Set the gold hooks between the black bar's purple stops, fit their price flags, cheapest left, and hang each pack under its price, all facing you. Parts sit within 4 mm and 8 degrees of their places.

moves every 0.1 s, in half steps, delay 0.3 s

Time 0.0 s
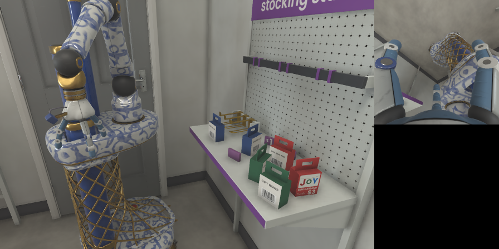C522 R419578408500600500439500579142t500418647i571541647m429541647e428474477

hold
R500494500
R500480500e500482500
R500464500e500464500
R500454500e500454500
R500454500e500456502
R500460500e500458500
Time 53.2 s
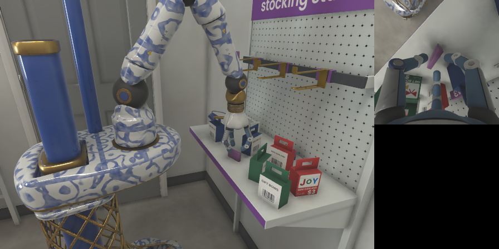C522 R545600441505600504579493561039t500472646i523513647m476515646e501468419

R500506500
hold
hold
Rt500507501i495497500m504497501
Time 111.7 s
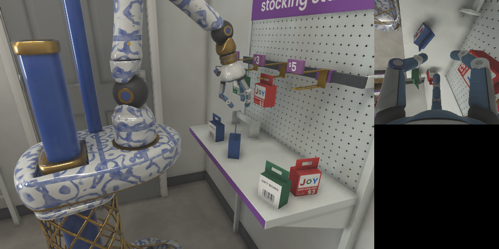C522 R547560450529596499596471497054t500471647i533519647m467519647e464456425

R496530499500508498500t500502499i494496498m506497499e527508498
Rt500507497i487493495m512493496
R500500498t500499500i499500500m500500501
Rt500495502i503502502
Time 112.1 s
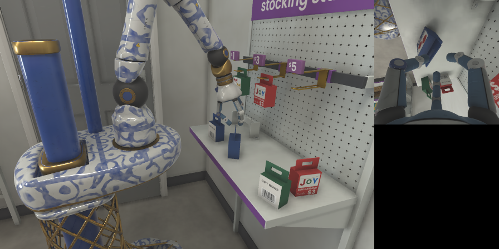C522 R546577449529595494594470482042t500473646i526515646m474515646e476458427

R500502500
R500514500500502500500
R498526500
R496532499500502500500
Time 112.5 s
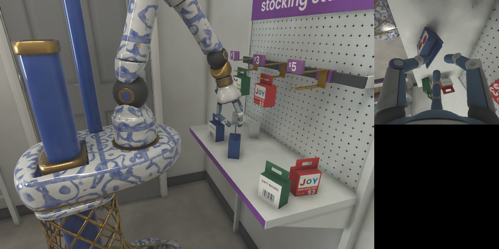C522 R546577449530595494593469481039t500472646i524514646m476514646e478458426

R494528501
R496516501
hold
hold
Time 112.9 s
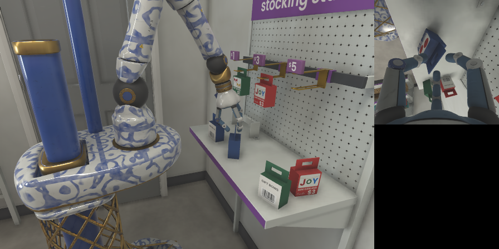C522 R545583449530595494593469480042t500471647i525515646m475515647e481459427

hold
Rt500506502i498499500m502499500
Rt500507501
Rt500508501
Rt500510499
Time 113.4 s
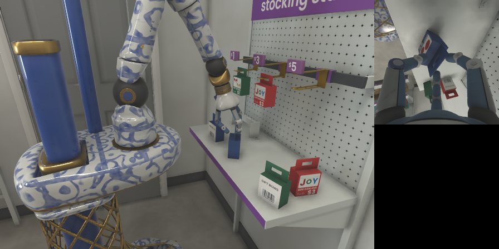C522 R545584449530595494593469480042t500471647i525515646m475515647e483460427

Rt500511498
Rt500512497
Rt500512496
Rt500511496
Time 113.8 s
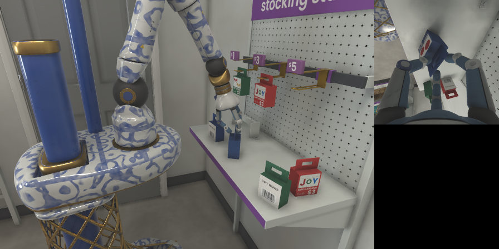C522 R545584449530595494593469480032t500482648i523514646m477514647e483460427

Rt500510496
hold
Rt500506498i499499501m501499500
Rt500506498i499497500m501498499
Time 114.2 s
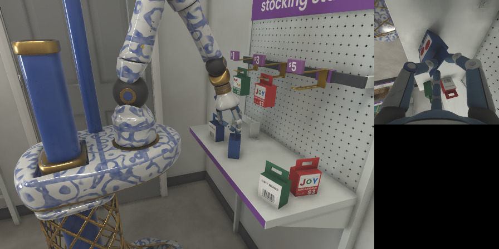C522 R545584449530595494593469480023t500496643i523514646m477514647e483460427

R500498498t500506498i499496500m501496499
R499482498i499494499
R498462493500498500500t500504498i498493499m501494499
R508442473500490500500i498492498m502493498
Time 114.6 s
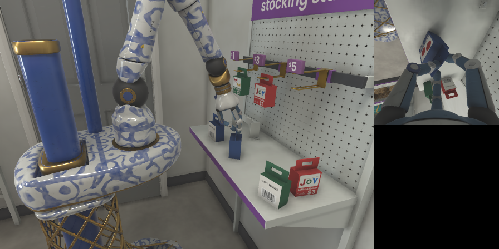C522 R545584449530595494593469480021t500500643i523515647m477515647e483460427

R522428450500482500500
R532420434502478500500
R534418426501474502500
R537418423500472500500
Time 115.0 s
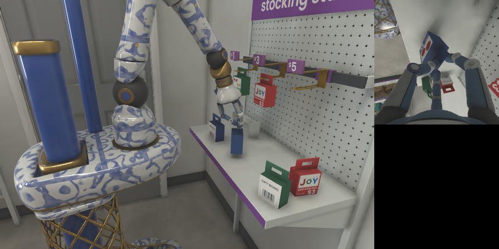C522 R546575445531595496594469484020t500499644i523513647m477514647e476458425

R540420421500472500500
R539420423500474498500
R539420423499474498500
R541420425499472498500
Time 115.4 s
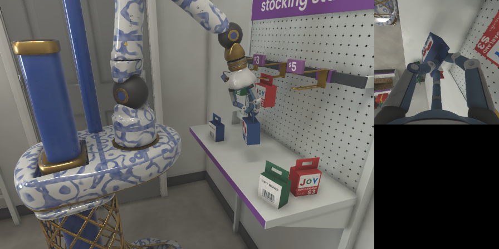C522 R554557430531595502595469501020t500499644i523512647m477513646e465456423

R541426432499472498500
R537440447499476498500
R529458466496482499500
R516478483
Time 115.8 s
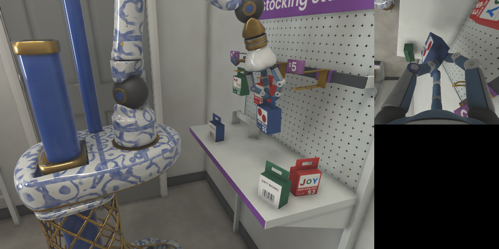C522 R563540414531595509593468520020t500499644i523512647m477513646e466456421

hold
hold
hold
R509498506499500504500
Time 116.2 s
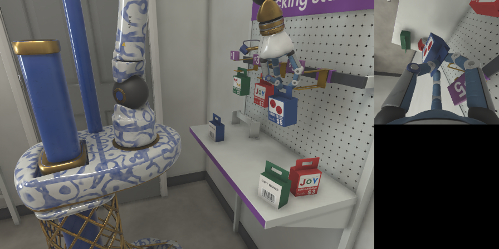C522 R568533408530595511590468530020t500499644i523512647m477513646e470457418

R517494508498500510500
R528496511
R534498512
R536498513
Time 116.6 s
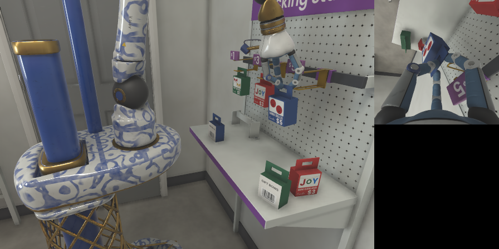C522 R569532409529595510590470530020t500499644i523512647m477513646e471457417

R536498511
R535500510
R531502509
R527504508
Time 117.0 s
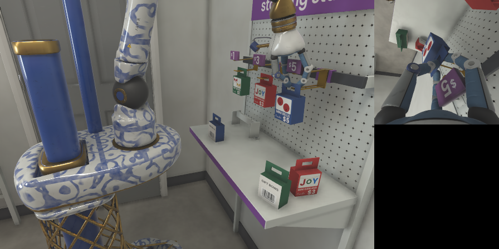C522 R575532411526596510591472530020t500499644i523512647m477513646e478459415

R523504508
R520504509
R516504510
hold
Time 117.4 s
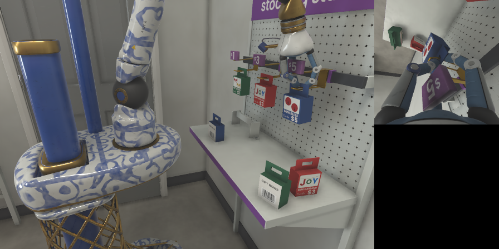C522 R582533413526596510591472530020t500499644i523512647m477513646e484461414

R502500500i500501499m500500501
Ri499502499
Ri499502499m500499500
Rt500494502i505504500m493503500
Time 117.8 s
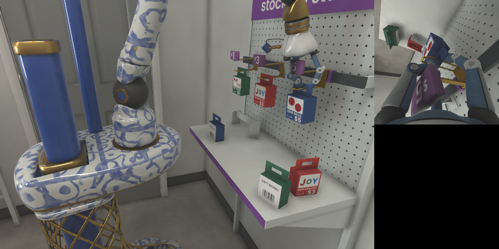C522 R585533415526596510591472530020t500499644i523512647m477513646e487462414

Rt500491502i511504502m490505502
Rt500491502i512503502m489505502
Rt500491503i511504502m490506502
Rt500495502i509505500m493505500
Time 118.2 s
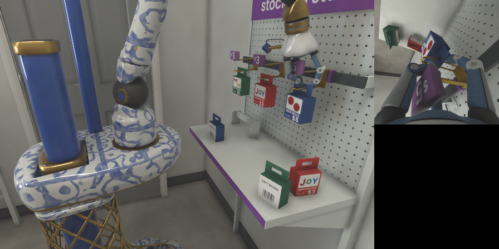C522 R585533415526596510591472530026t500498644i525517647m474516647e487462414

Rt500501501i507505499m494504499
Ri507504499m494504499
Ri507504499m494504499
Ri506504499m493504499
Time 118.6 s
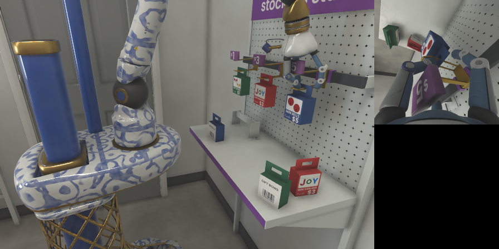C522 R585533414526596510591472530048t500490646i537521649m463522650e487462414

Rm494503499
hold
hold
hold
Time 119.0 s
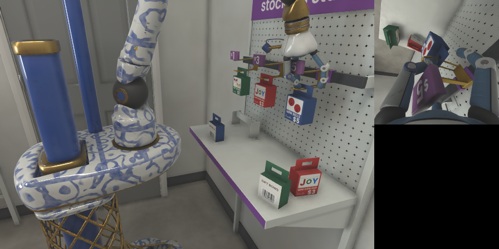C522 R585533414526596510591472530059t500492646i546527647m455527648e487462414

R495492497
R485486492
R474486490
R468490488i501500500
R458494486m499500499
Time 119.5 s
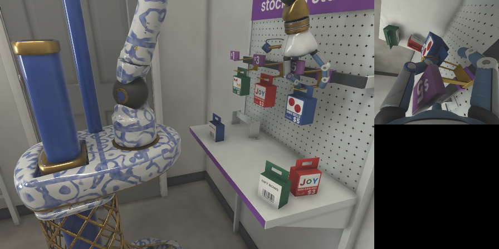C522 R584533414526596510591472530063t500492646i547528647m453528648e487462414

R448496484
R443498482i501500500
R446500483
R466502488
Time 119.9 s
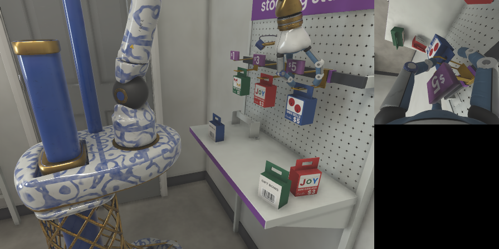C522 R578531412527596510591472530063t500492646i547528647m453528647e480459415

hold
hold
hold
R489510495501514502500t500489501i498499500m502498500
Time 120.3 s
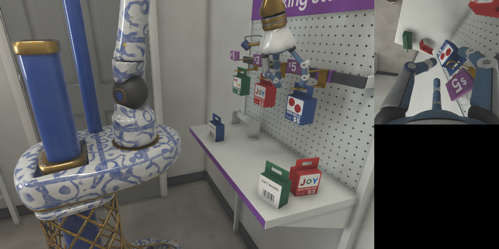C522 R567531408527596510591471530064t500492646i548528647m452528647e472457417

R479520487505530505500t500479500i493496500m507495500
R474532479510548509500i490494500m510494500
R475542474514564512500i490494500m510494500
R483546469513572513500i490494500m510494500
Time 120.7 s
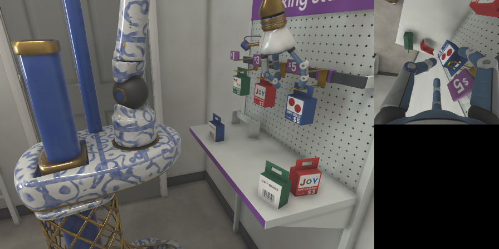C522 R566532408526596509592472527065t500490647i548528647m452528647e471457418

R487546470513576513500i489494500m510494500
R489546471511576513500i489494500m511494500
R489544471511576513500t500502499i498499499m502499499
R489546471509576513500t500507498i493496497m507496497
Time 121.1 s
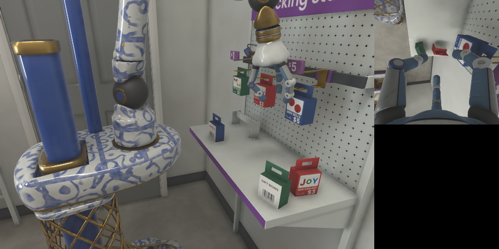C522 R562540402522597507596479483060t500471647i537521647m463521647e471457417

R491546469507578512500t500499500i497498500m504498500
R493544470506578510500t500503500i493496499m507496499e525510483
R494542472506578510500t500496501i501500501m499501501e527510482
R498540475504578511500i500500501m500500501
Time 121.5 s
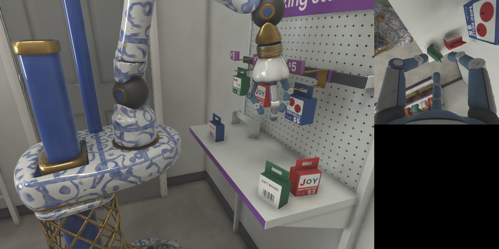C522 R559550396515599504574492433046t500473646i528517646m471517646e476458415

R503540478501576513500
R509540481499576512500
R512538482495576511500
R514538485493578511500
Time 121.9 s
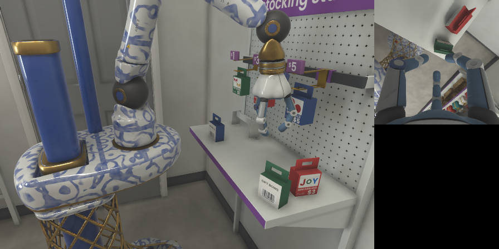C522 R558559390509600502526499403042t500472646i525515646m474515646e483460411

R513540487491578510500
R513542487489576510500
R513540487489572510500
R513536491490558506500
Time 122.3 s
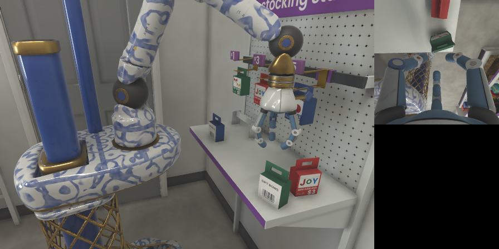C522 R560567386499600497471497404042t500471646i525515647m475515647e493465411

R510528492491540504500
R503514497496522501500
R500504498498508500500
hold
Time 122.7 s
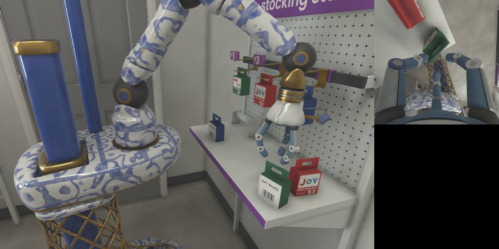C522 R562576383489599493429488431042t500471646i525515647m475515647e504471412

hold
R502512499498504500500
R505524497496510501500
R506530499e518514494
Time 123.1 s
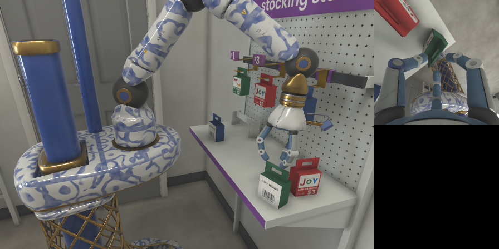C522 R563578383488599492422486439042t500471646i525515647m475515647e506472413

R506526501
R502516500
hold
R500500502
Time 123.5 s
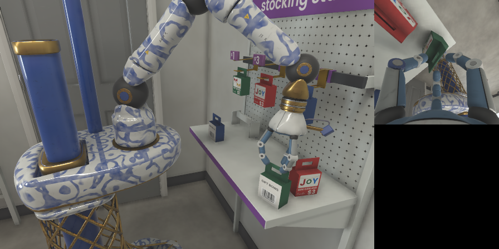C522 R564582382487599491420484442042t500471646i525515647m475515647e509474413

hold
Rt500507501i498499500m502498500
hold
Rt500507501i498499500m502499500
